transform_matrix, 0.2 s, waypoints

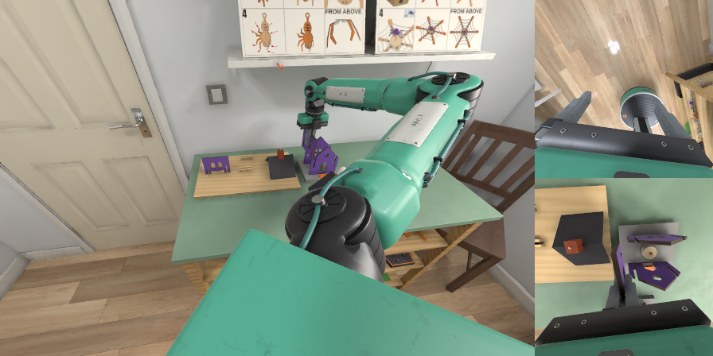R 248 -807 183, -1 1 -100, -75 -66 0, 6. L 598 343 321, 0 0 -100, 0 -100 0, 110. Base. Head -64 41. Camera 90 -77 620, 33 -68 -66, -90 -44 0
right matrix: 0.660 -0.751 -0.005 0.248 -0.751 -0.660 0.007 -0.807 -0.008 -0.001 -1.000 0.183; gripper: 0.006
left matrix: 1.000 0.001 -0.002 0.598 0.001 -1.000 0.000 0.343 -0.002 0.000 -1.000 0.321; gripper: 0.110
base: 0.000 0.000 0.000
head: -1.120 0.721

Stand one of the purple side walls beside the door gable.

right matrix: 0.585 -0.811 -0.010 0.238 -0.811 -0.585 -0.003 -0.827 -0.003 0.010 -1.000 0.184; gripper: 0.000
left matrix: 1.000 0.001 -0.001 0.598 0.001 -1.000 -0.001 0.343 -0.001 0.001 -1.000 0.321
